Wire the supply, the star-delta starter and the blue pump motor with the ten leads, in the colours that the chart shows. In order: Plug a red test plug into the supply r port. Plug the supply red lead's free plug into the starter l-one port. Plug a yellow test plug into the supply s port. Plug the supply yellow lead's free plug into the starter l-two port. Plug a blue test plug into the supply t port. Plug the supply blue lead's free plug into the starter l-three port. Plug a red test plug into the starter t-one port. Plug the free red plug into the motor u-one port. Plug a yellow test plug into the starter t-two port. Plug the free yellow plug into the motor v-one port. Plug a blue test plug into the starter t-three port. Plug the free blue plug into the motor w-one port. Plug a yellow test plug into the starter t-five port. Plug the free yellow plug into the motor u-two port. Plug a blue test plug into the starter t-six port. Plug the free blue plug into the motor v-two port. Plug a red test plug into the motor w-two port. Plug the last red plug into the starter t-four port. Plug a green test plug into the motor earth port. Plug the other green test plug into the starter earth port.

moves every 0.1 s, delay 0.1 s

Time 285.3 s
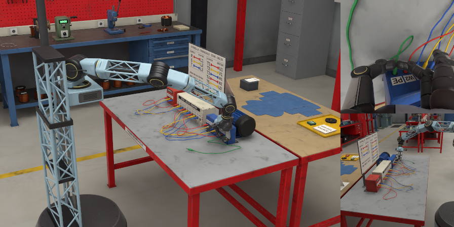C522 R581786869489594533448466578000t500486659i530599675m500507661r470595676e486672831

hold
hold
R500500500500500500500
hold
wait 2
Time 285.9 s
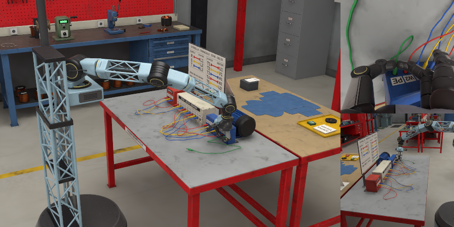C522 R581786869489594533448466578000t500486659i530599675m500507661r470595676e486671831

hold
Rt500507495i500505497m500490493r500505498
Rt500499498i500513492m500501497r500518490
Rt500492500i500523484m500511499r500522487
Rt500491501m500513500r500524483
Rt500491501i500513490m500512501r500514489
